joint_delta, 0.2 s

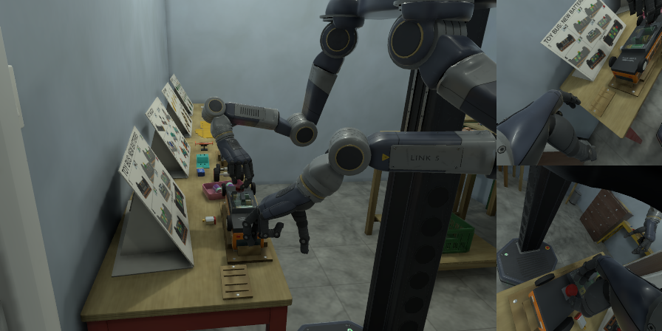R joints 27 22 -31 81 47 -115 -108, 380 -147 119, 1 0 -100, -56 83 0, 29, tips 15 25 124, 23 68 125, 6 69 125, -10 40 66, -21 39 60. L joints -69 -54 59 119 47 -49 -5, 349 256 155, 0 0 -100, -91 42 0, 90, tips 15 6 124, 24 -100 126, 7 -100 125, -10 -41 66, -22 -39 59. Torso joints 720. Base. Camera 496 844 530, -13 -93 -34, -99 13 2

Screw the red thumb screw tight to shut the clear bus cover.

R554580324450588497434501t500499500i501499500m500499500r500500500l500500500 L500500500500500500500500i500500500m500500500r500500500l500500500 B500500500
